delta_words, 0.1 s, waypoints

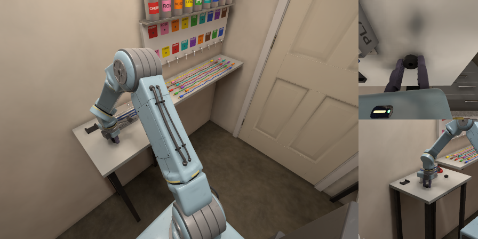R -301 620 497, 0 100 0, 83 0 -56, 28. Base. Camera 635, 0 69 72, 100 0 0

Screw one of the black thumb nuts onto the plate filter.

R up 90 away 20 ccw 10 close 28 B500500500
